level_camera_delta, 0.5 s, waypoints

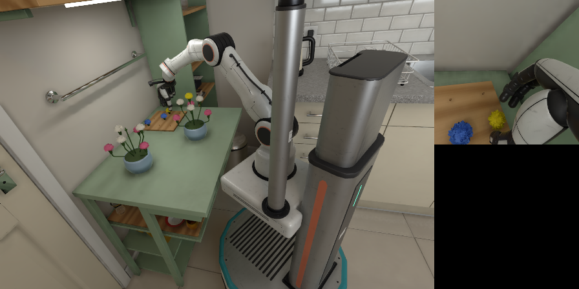R -370 567 1247, -2 100 2, -52 -2 85, 57, tips 21 27 177, 34 105 178, 9 106 178, -14 57 93, -30 56 84. Base. Camera 633, -6 58 81, 99 11 0

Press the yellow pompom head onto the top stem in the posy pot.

R500519500500500500481t500509500i500487500m500490500r500500500l500500499 B500500500
